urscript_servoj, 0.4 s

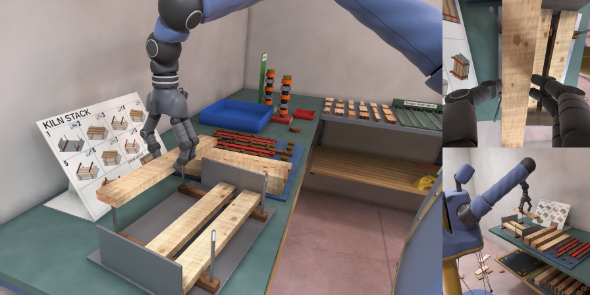R joints 126 3 -116 97 -63 33 -6, 707 149 1052, -2 -1 -100, -99 -16 2, 52, tips 0 -38 176, 15 37 178, -15 37 177. Torso joints 624. Base. Camera 193 617 1372, 55 -74 -39, -79 -61 5
servoj([2.1905, 0.0574, -2.0206, 1.6853, -1.1035, 0.5815, -0.1087])
rq_move(168)
set_thumb([0.000, -0.038, 0.176])
set_index([0.015, 0.037, 0.178])
set_middle([-0.015, 0.037, 0.177])
set_torso([0.624])
set_base([0.000, 0.000, 0.0000])

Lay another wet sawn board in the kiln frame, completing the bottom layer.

servoj([2.1702, 0.0566, -2.0247, 1.6921, -1.0962, 0.5577, -0.1006])
rq_move(193)
set_thumb([0.000, -0.015, 0.169])
set_index([0.015, 0.019, 0.174])
set_middle([-0.015, 0.019, 0.173])
set_base([0.000, 0.000, -0.0004])
